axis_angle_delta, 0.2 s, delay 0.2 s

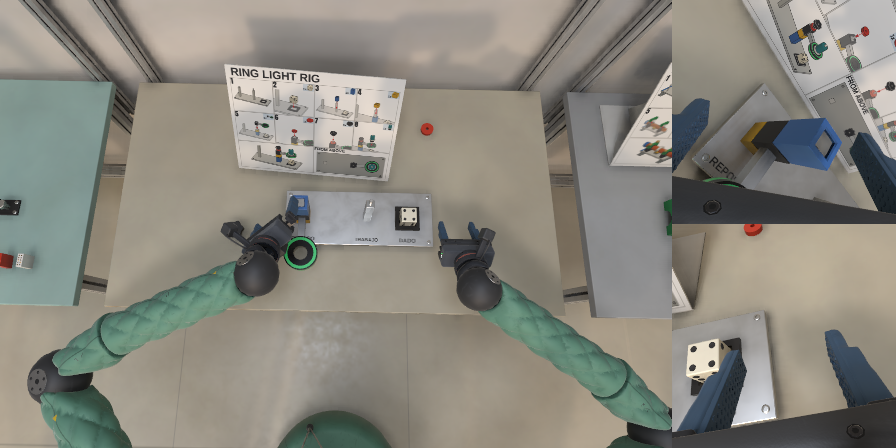R 846 -261 120, 78 1 -63, 2 -100 0, 62. L 847 174 160, 75 -3 -67, 44 -73 53, 110. Base. Camera 587 29 1106, 25 0 -97, 4 -100 1

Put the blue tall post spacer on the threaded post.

right position: 0.0 0.0 0.0; rotation: -0.97 -0.11 0.21 0.1
left position: -0.2 -3.0 -0.1; rotation: 0.80 -0.19 -0.56 22.6
base: 0.0 0.0 0.0
